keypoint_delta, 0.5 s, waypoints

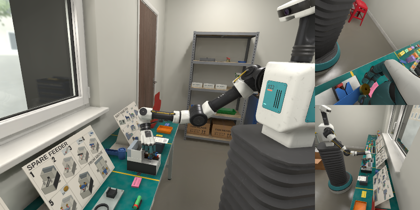R -19 549 891, 0 100 1, 31 1 -95, 23, tips 16 28 124, 24 66 126, 7 65 126, -10 43 56, -22 42 51. Base. Camera 1424, 1 27 96, 100 -4 0

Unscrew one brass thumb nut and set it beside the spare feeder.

R502492500548501502454501497t500495500i500506500m500506499r500497508l501498507 B500500500
